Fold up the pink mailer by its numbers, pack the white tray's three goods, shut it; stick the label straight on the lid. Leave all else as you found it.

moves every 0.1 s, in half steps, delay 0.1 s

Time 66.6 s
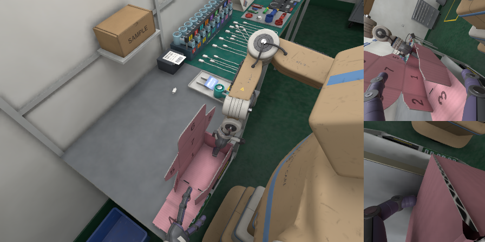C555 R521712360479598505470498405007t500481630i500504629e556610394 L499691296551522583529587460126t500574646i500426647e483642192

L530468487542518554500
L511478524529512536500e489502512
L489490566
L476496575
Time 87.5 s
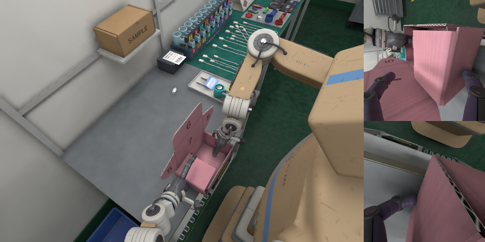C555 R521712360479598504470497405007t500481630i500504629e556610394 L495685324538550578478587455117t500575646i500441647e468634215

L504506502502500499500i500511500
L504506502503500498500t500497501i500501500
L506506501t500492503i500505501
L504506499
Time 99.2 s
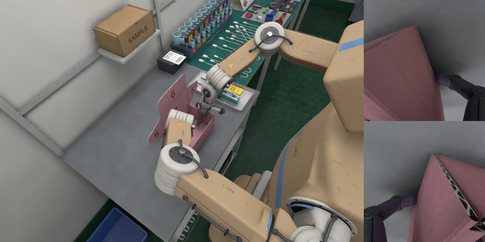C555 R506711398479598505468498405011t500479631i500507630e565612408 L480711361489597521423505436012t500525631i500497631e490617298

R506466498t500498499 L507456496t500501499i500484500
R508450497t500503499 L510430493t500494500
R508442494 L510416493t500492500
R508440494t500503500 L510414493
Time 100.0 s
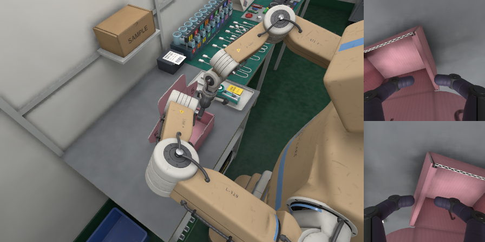C555 R508692397478597505468498405029t500477630i500523631e570600410 L481685359489597522421505439030t500524630i500477630e489600291

R525452522 L459414479511538509500
R534462535e534470525 L454416478512540511500
R540468545 L452412479513542513500
R539476543 L458420480512538511500
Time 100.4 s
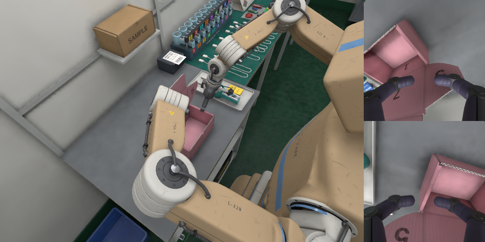C555 R513683401478597505468498405029t500477630i500523631e576592414 L472667355490594533408503462030t500524630i500477630e487590279

R526486528 L475450488509524506500
L491480494
R503498501
hold
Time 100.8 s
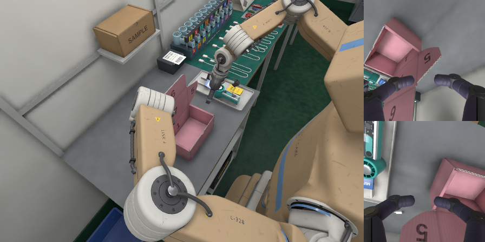C555 R518680407478597505468498405029t500477630i500523631e581590419 L466656353492591540402500479030t500524630i500477630e486586271

hold
L504498499
L504498499
R503498498 L506500501
hold
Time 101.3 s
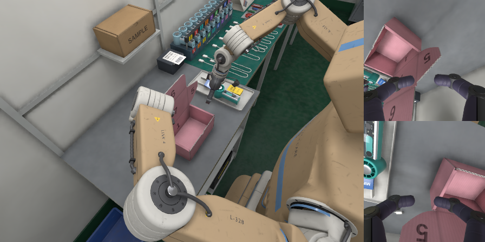C555 R518680407479598505468498405029t500477630i500523631e581590419 L466656353492591540402500479030t500524630i500477630e486586271

hold
hold
Rt500498502i500502502
Rt500488510i500513511
Rt500469517i500531517
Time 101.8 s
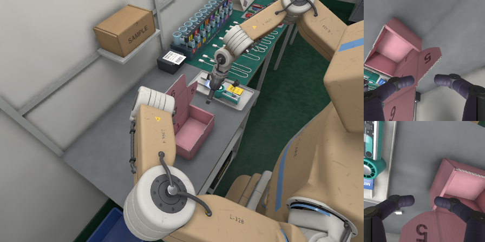C555 R518680407479598505468498405032t500475632i500524632e581590419 L466656353492591540402500479030t500524630i500477630e486586271

Rt500459513i500539513
Rt500468505i500533505
Rt500479499i500522499
hold
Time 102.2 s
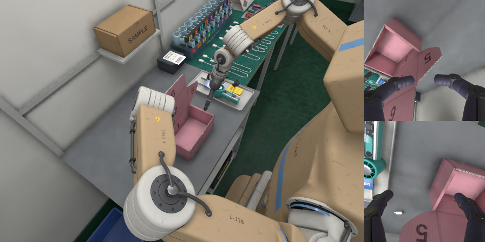C555 R518680407479598505468498405116t500433647i500566648e581590419 L466656353492591540402500479030t500524630i500477630e486586271

Rt500495499
Ri500502500
Li500500501
Lt500507507i500493507
Lt500521515i500477516
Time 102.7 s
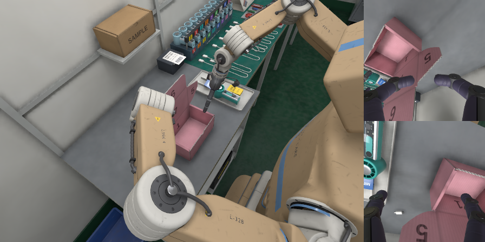C555 R518680407479598505468498405126t500426646i500574646e581590419 L466656353492591540402500479030t500524630i500477630e486586271

Lt500539516i500465516
Lt500539508i500463508
Li500475501
Lt500514498i500484498
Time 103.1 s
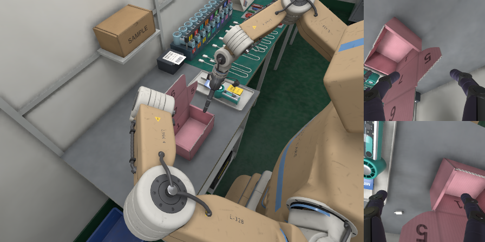C555 R518680407479598505468498405126t500426646i500574647e581590419 L466656353492591540402500479102t500561648i500442648e486586271

hold
hold
hold
R524500518502522499500t500509500i500491500 Lt500490500i500510500
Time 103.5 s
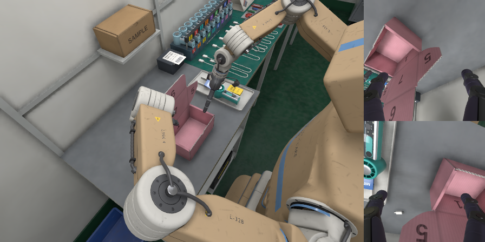C555 R518680407479598505468498405126t500426646i500574647e581590419 L466656353492591540402500479126t500575646i500427646e486586271

R546502536502542499500t500513500i500488500 Lt500487500i500512500
R563504554502538499500t500511500i500489500 Lt500488500i500512500
R569506562501524497500t500508500i500490500 Lt500492500i500511500
R573506564501516497500t500506500i500489500e557502541 Lt500494500i500511500
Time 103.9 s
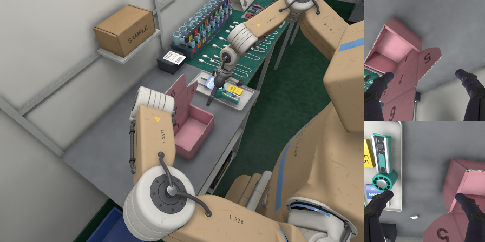C555 R526681414481598510449499414108t500438646i500562647e587590424 L466656353492591540402500479107t500562646i500438647e486586271

R573510564502516499500t500505500i500489500e560504539 Lt500495500i500511500
R563524554500514500500t500506500i500490500e549514532 Lt500495500i500511500
R549538540500510500500t500507500i500489500e530526526 Lt500493500i500511500
R526548521t500507500i500496500e508536519 Lt500492500i500512500
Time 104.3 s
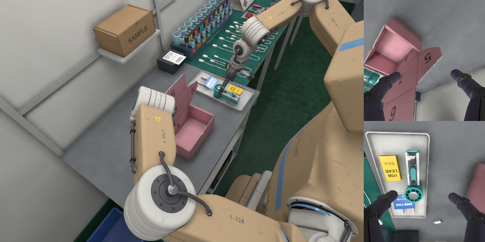C555 R540684428483598512439499421088t500445646i500550647e599592432 L466656353492591540402500479087t500555646i500451647e486586271

R512554507502502499500t500508500i500496500e494548516 Lt500492500i500512500
R503534501t500508500i500497500e490540510 Lt500492500i500512500
Rt500503500i500487499 Lt500492500i500512500
R502498496500500500500t500499500i500498500 Lt500492500i500512500
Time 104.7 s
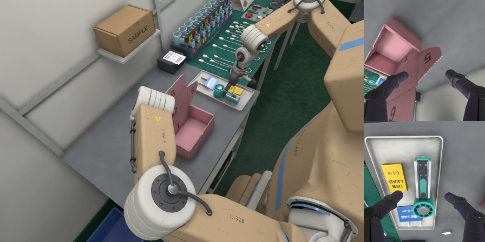C555 R543694431484598513437500422072t500455646i500544647e600600436 L466656353492591540402500479063t500545646i500465647e486586271

R502496496t500499500i500499500 Lt500489500i500506500
Rt500502500i500505500 Lt500488500i500505500
Lt500488500i500502500
L499498496t500497499i500508498
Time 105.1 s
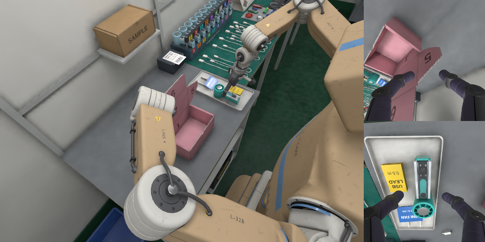C555 R544694431484598513437500422068t500455646i500540647e600600436 L466656353492591540402500479040t500532646i500475647e486586271

R499496498 Lt500489496i500520493
Lt500495499i500505499
Lt500489498i500509497
Lt500502502i500488503
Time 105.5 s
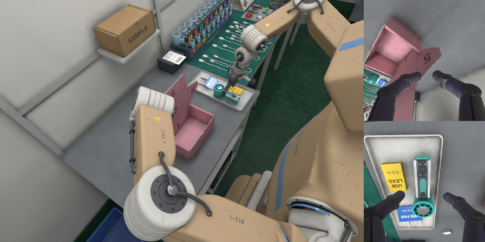C555 R543694431484598513437500422068t500457646i500542647e600600436 L466656353492591540402500479018t500523644i500488643e486586271

Lt500504502i500489503
R502508496t500512500i500488500
R501528497
R502540499t500512500i500488500
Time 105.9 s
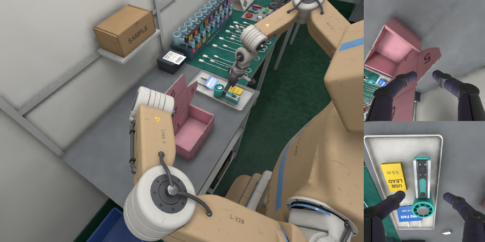C555 R543695431484598513437500422063t500460647i500540647e600600436 L466656353492591540402500479028t500523646i500479646e486586271

R502538499t500513500i500488500
R502526499t500512500i500488500e492528503
Rt500504499i500495499e498524504
Rt500509497i500487496
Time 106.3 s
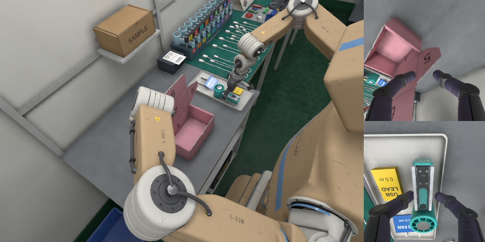C555 R543703431484598513437500422030t500477647i500524647e598606436 L466656353492591540402500479029t500523646i500477647e486586271

Rt500515494i500479492
Rt500517494i500476491
hold
hold
